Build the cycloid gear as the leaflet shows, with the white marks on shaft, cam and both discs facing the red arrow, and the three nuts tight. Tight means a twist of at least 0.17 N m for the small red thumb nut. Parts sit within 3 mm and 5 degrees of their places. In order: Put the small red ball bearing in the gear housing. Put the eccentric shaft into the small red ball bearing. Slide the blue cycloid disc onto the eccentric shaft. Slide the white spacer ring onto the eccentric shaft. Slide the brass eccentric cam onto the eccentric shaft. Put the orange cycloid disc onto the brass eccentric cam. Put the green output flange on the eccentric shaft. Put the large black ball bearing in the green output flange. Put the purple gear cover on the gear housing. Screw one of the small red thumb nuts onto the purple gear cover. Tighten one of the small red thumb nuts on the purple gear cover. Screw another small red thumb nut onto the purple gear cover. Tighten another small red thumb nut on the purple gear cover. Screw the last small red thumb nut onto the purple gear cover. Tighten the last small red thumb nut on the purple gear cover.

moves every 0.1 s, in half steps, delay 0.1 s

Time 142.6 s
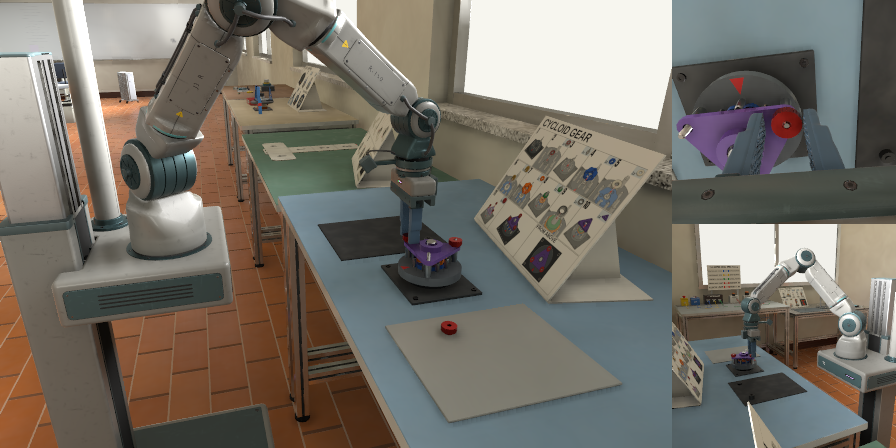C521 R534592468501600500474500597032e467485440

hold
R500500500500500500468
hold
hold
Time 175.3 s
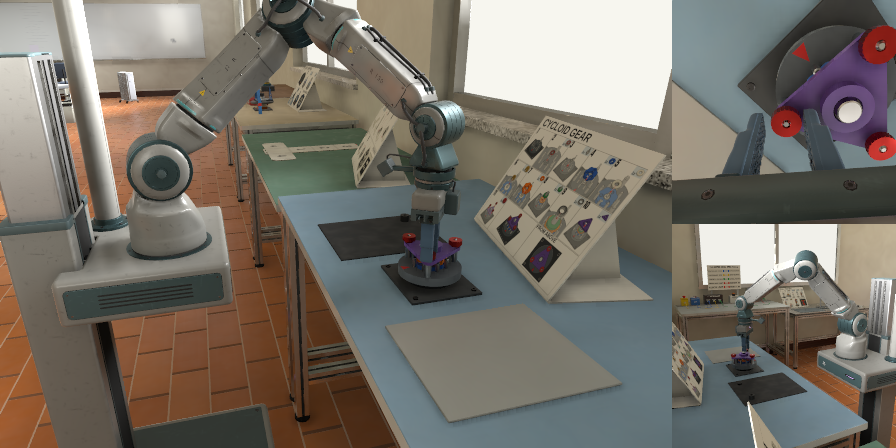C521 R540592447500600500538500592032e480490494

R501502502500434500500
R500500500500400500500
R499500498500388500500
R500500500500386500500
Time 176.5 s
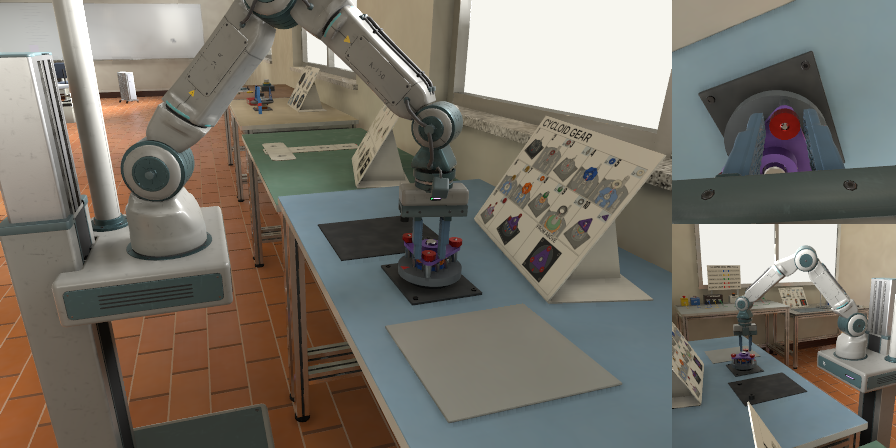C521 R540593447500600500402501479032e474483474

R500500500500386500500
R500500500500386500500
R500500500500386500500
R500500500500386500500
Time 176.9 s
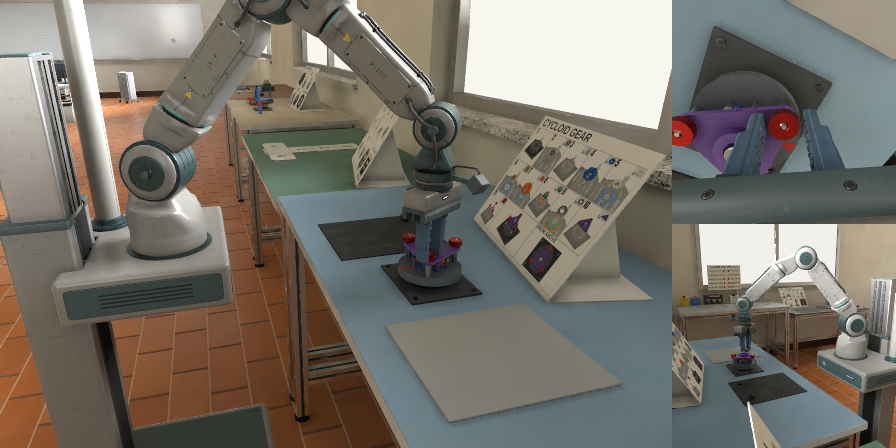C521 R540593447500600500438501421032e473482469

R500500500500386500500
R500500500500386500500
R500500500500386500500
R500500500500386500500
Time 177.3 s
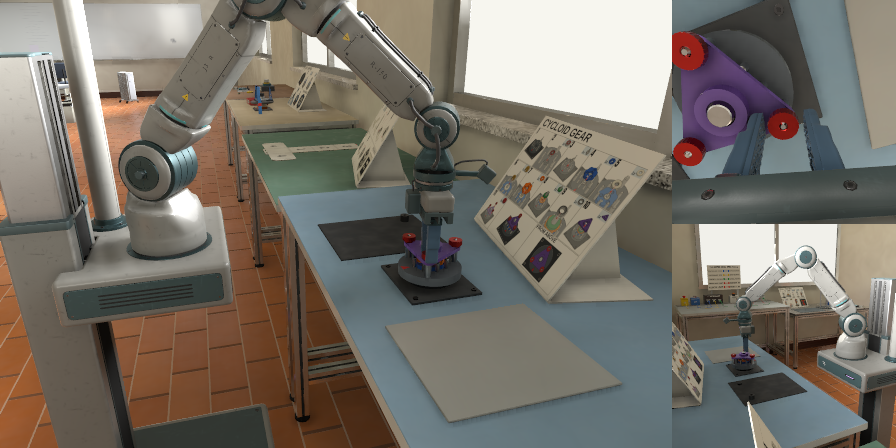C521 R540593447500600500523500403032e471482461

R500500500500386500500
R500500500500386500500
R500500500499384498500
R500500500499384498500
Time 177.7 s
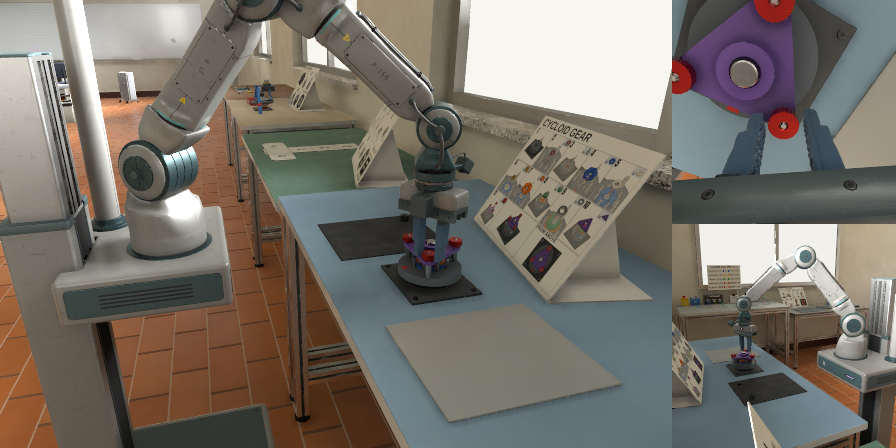C521 R540593447500600500586500449032e470482455

R498500501500386500500
R498500501500386500500
R500500500500386500500
R499500498500386500500
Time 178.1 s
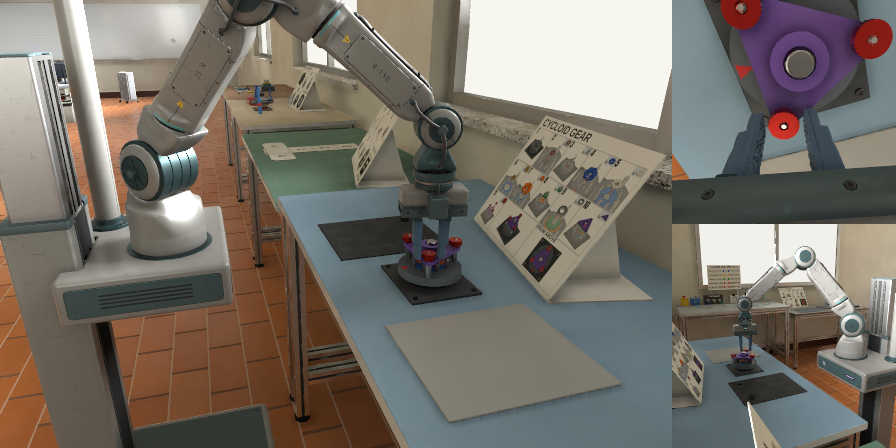C521 R540593447500600500599500516032e469483450

R500500500500386500500
R500500500500386500500
R500500500502386499500
R500500500502386499500e493516454
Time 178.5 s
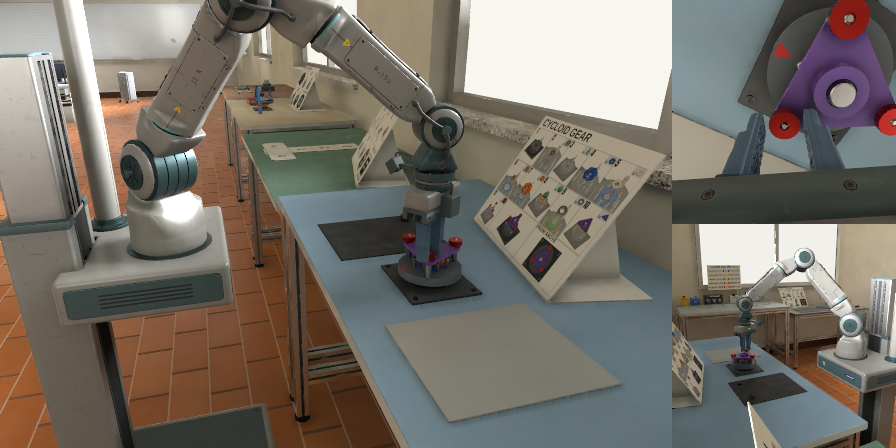C521 R540593447500600500549500587032e467485441

R500500500502386499500e492522445
R500500500499410498500e492524447
R500500500499452498500
hold
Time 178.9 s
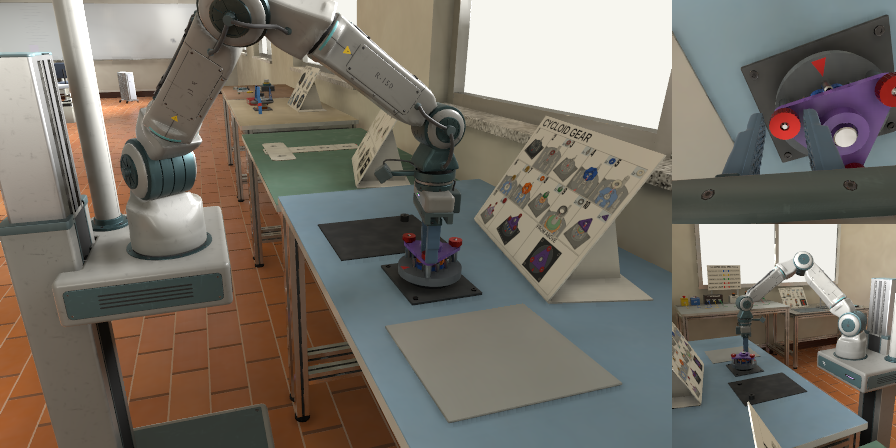C521 R540593447501600500491500600032e466489431

hold
hold
R500500500500500500468
R500500500
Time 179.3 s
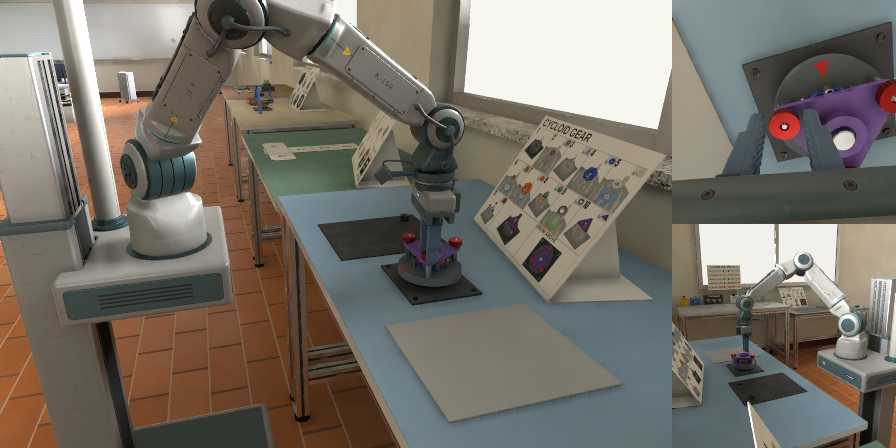C521 R540593447501600500490500600024e466489431

hold
hold
R500500500500508500500
R500500500501546502500
R500500500501586502500
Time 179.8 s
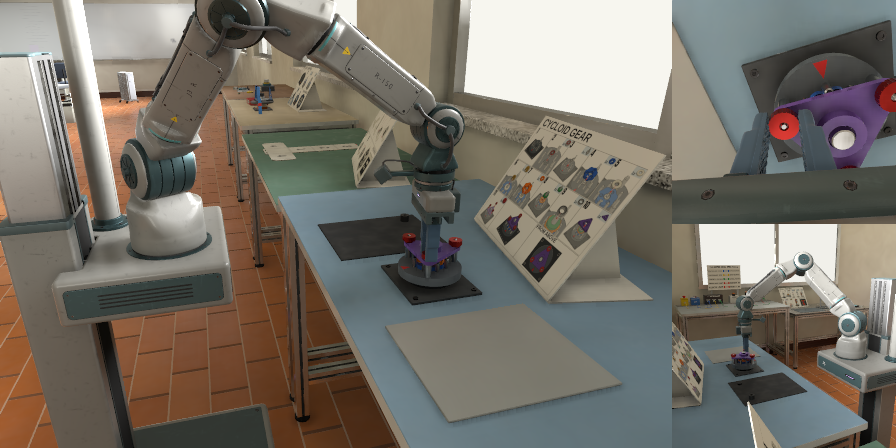C521 R540593447500600500501500600024e466489433

R500500500500610500500
R499500498500614500500
R499500498500614500500
R499500498501616502500
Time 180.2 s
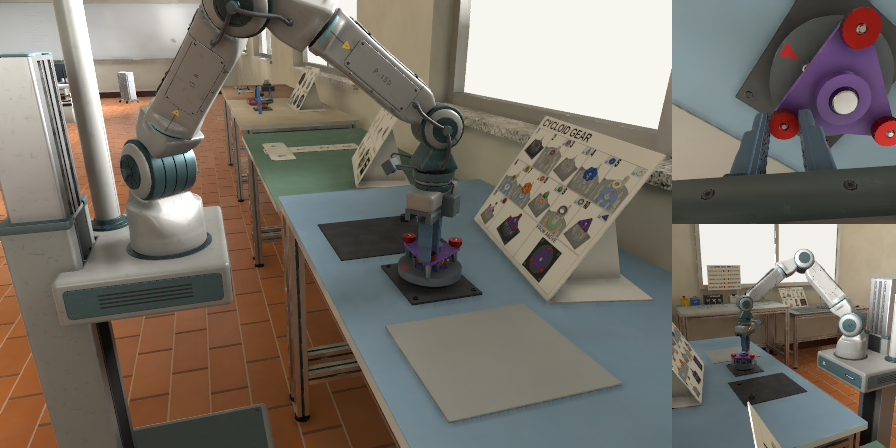C521 R540593447501600500571499571024e467485440

R499500498501616502500
R499500498499616503500
R499500498498614501500
R499500498498614501500
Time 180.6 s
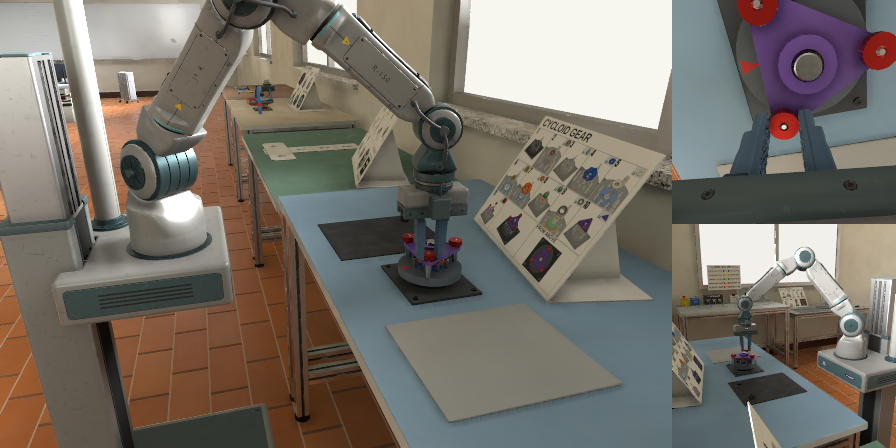C521 R540593447501600501600500498024e468483448

R499500498500614500500
R499500498501616502500
R499500498501616502500
R499498498499614503500
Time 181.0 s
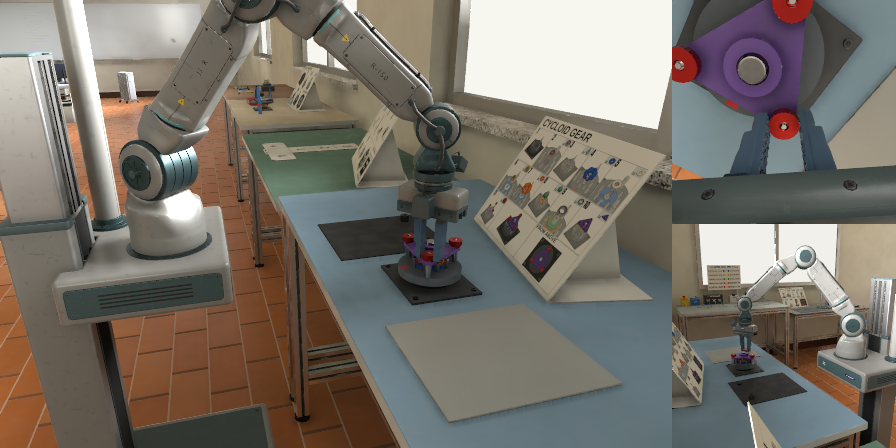C521 R540593447501600501568500427024e470482455

R499498498499614503500
R499498498500616500500
R499498498500616500500
R499498498500614500500e506500526
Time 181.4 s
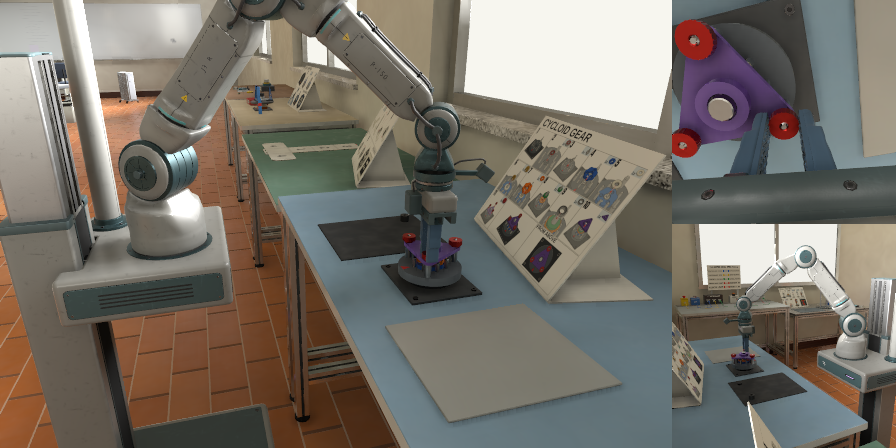C521 R540593447501600500495500400024e471481462

R499498498501614502500
R499498498500616500500
R499498498500616500500
R499498498500614500500
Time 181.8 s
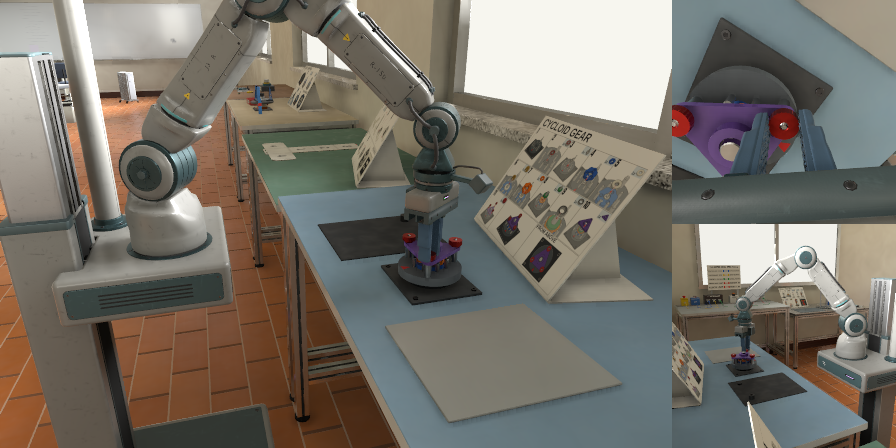C521 R540593447501600500424501434024e472482468

R499498498500614500500
R499498498500614500500
R499498498500616500500
R499498498500616500500
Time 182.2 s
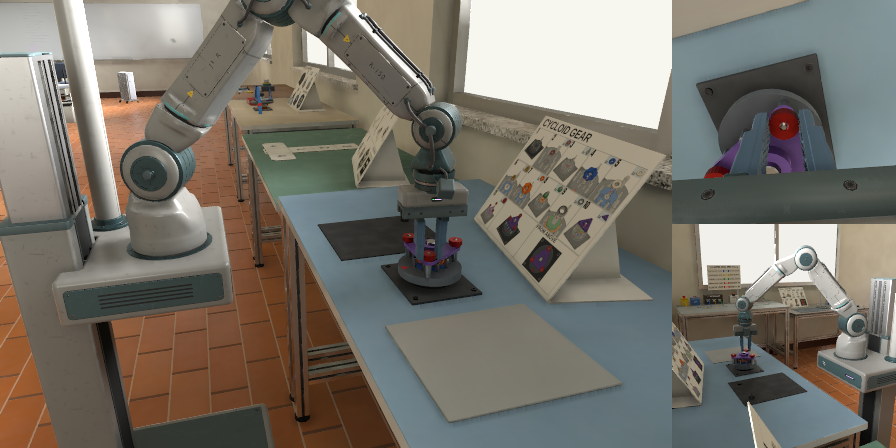C521 R540593447501600501400501508024e474483474

R499498498498616501500
R499498498498614501500
R500496500500614500500
R502496499500616500500
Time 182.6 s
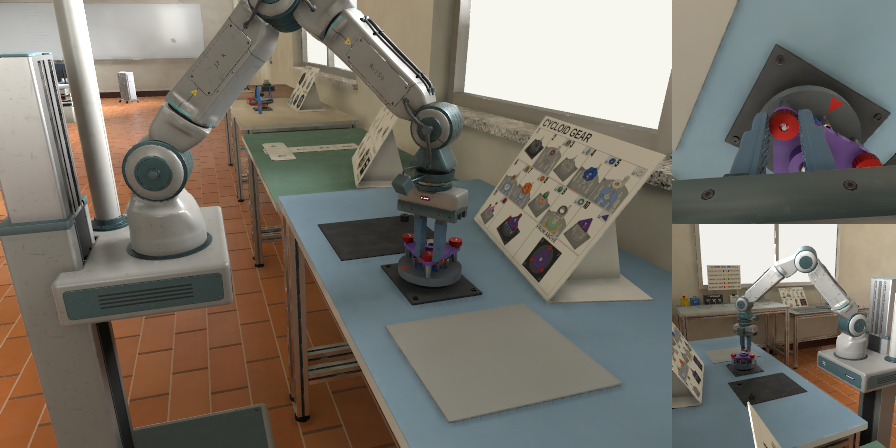C521 R539593447500600500436500577024e476485482

R502498499500616500500
R502498499499616498500e508512531
R501500497499616498500
R499500498500610500500
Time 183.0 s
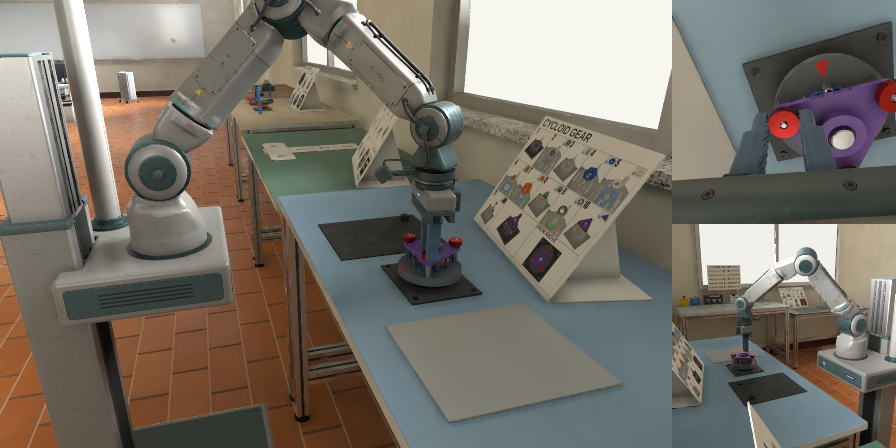C521 R540593447501600501511499599025e478487488

R499500498500572500500
R499500498498530501500
hold
hold
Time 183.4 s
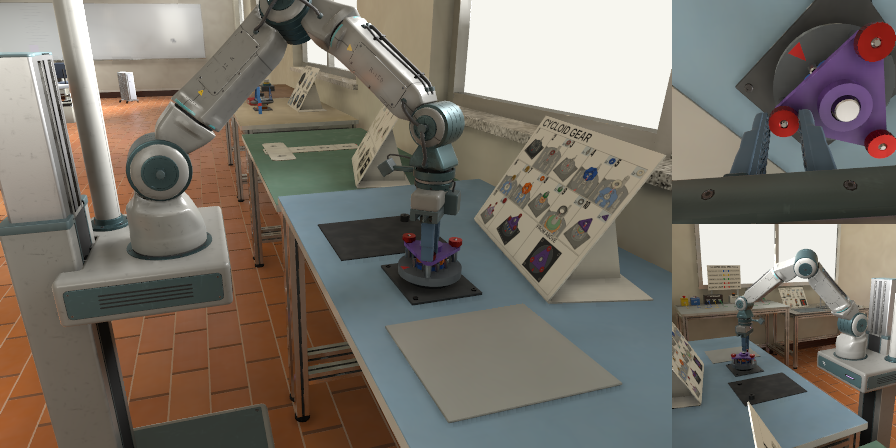C521 R540593447501600500541500591024e479489491

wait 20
R499500498500500500510
R499500498500500500508
R500500500
R501482502
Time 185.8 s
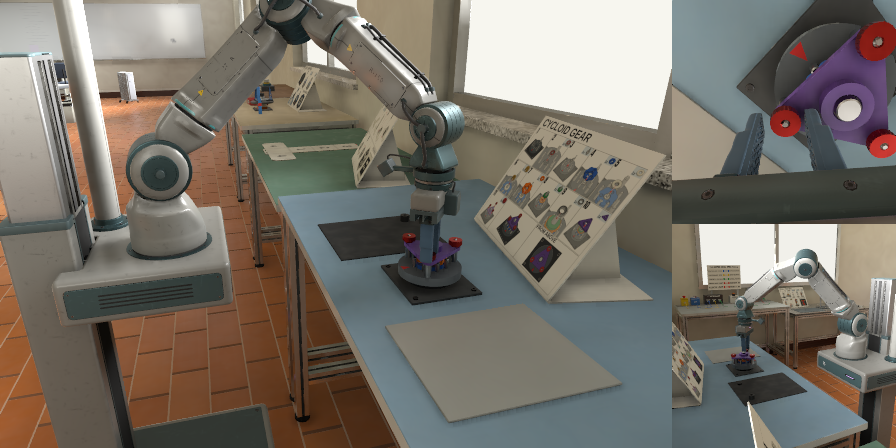C521 R540593447501600500541499591032e479489491

R501452502
R503424507500494500500
R507408519500482500500
R513412529500460500500
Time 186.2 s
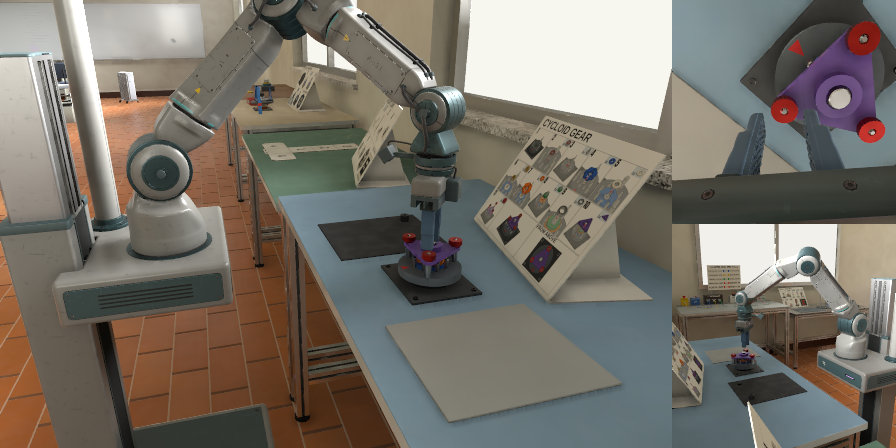C521 R540582448501600500539500592032e473484492

R514424535499434503500
R514436535499418503500
R516438535500414500500
R516438535500414500500
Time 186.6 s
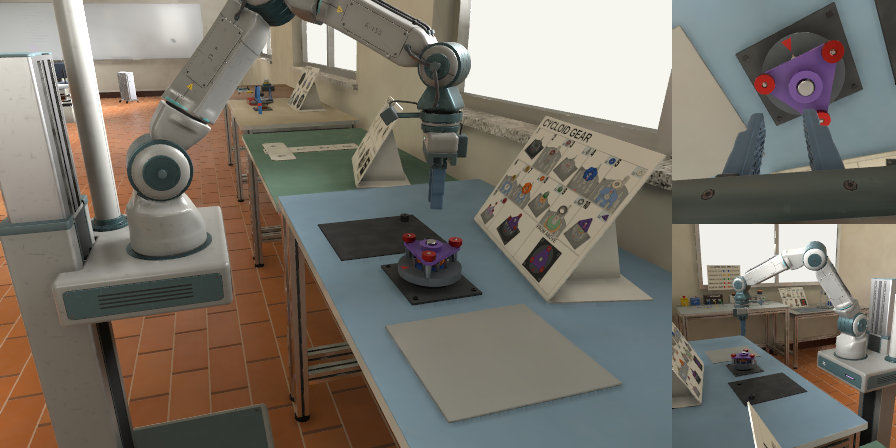C521 R543567455500600500494500600032e467479490

R516438537500414500500
R513444534501424502500
R510454526501438502500
R507470517500460500500
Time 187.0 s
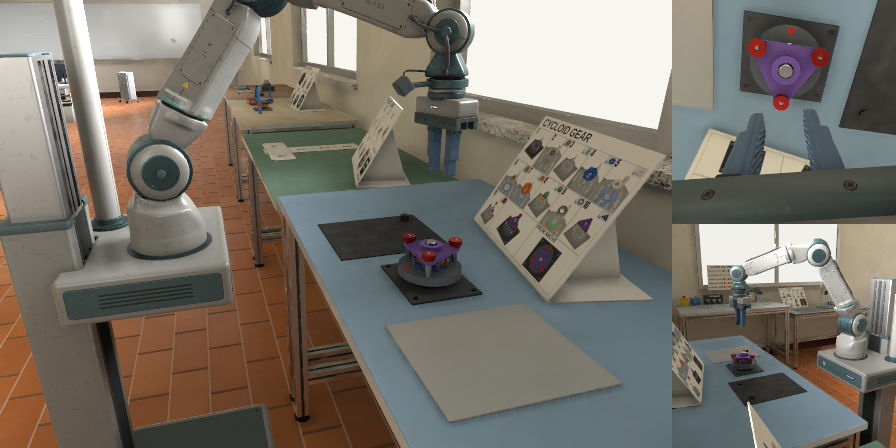C521 R546555461500600500442500581032e464477488

R504488509500482500500
hold
hold
R499500498500500500500
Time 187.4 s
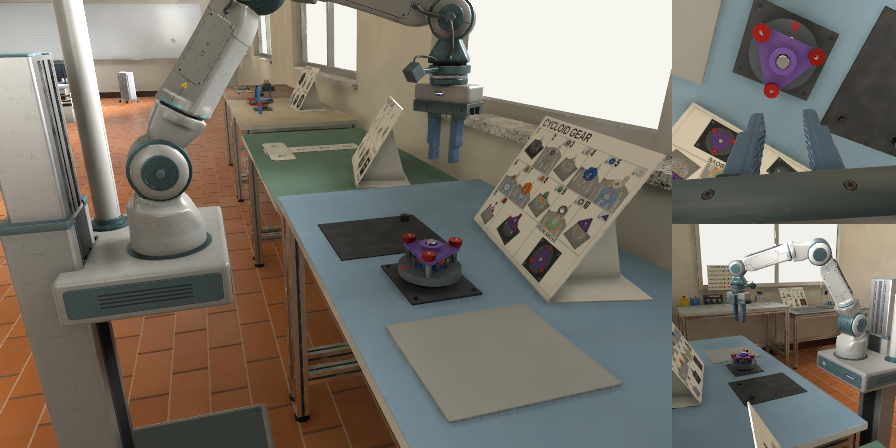C521 R546552463500600500432500573032e464477487

R500500500
hold
hold
hold
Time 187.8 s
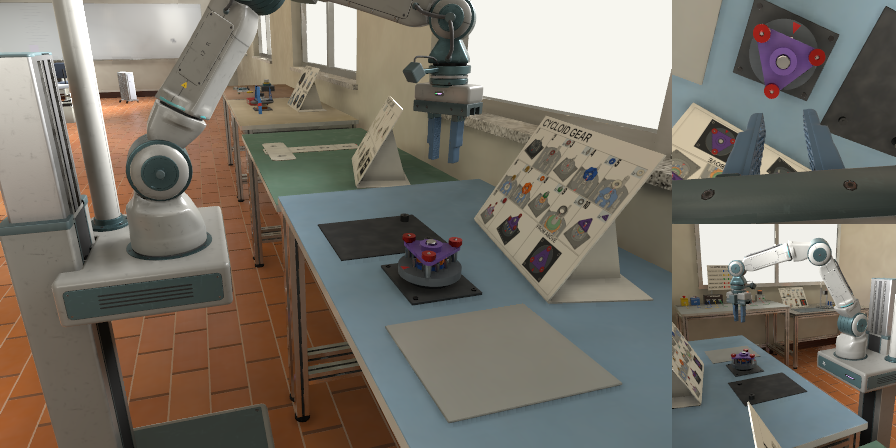C521 R546552463500600500432500573032e464477487

hold
hold
hold
hold
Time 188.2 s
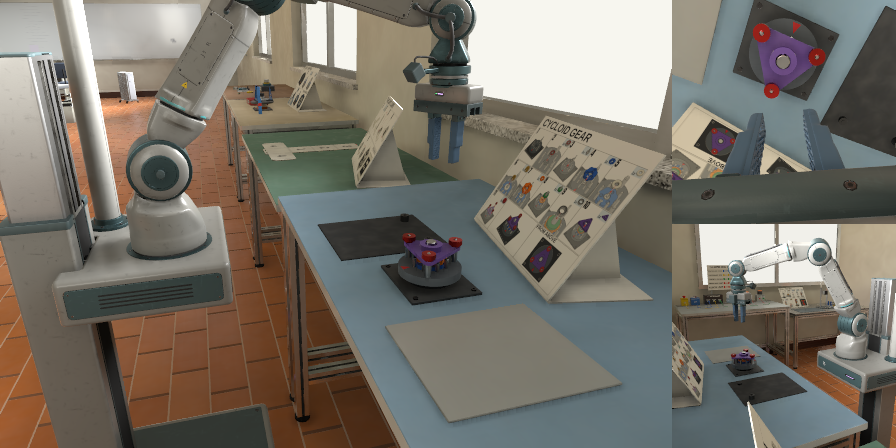C521 R546552463500600500432500573032e464477487

done
